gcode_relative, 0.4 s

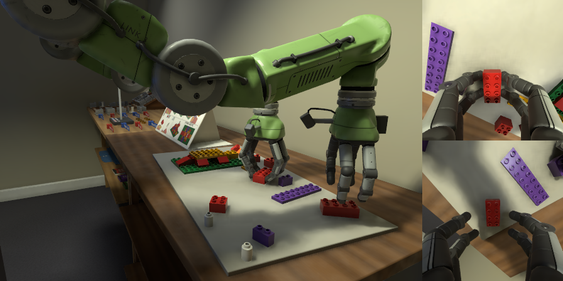R 595 -237 816, 1 0 -100, 55 84 0, 67, tips 18 -46 147, 18 37 147, -18 37 147, -18 -35 146. L 547 -29 778, 0 0 -100, -52 85 0, 26, tips 18 20 146, 18 -23 146, -18 -21 146, -18 21 146. Base. Camera 174 -596 1018, 37 90 -23, 93 -38 0

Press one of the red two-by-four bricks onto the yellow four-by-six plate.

T1 G91 G1 X0.0 Y0.0 Z0.0 A0.0 B0.0 C0.0 S43.8
T1 M100 (thumb) 0.0 10.5 0.0
T1 M100 (index) 0.0 -4.4 -0.4
T1 M100 (middle) 0.0 -4.4 -0.4
T1 M100 (ring) 0.0 3.1 -0.4
T2 G91 G1 X-2.6 Y10.7 Z28.9 A0.2 B-0.1 C-1.7 S11.4
T2 M100 (index) 0.0 0.6 -0.2
T2 M100 (middle) 0.0 0.3 -0.3
T2 M100 (ring) 0.0 -0.5 0.0
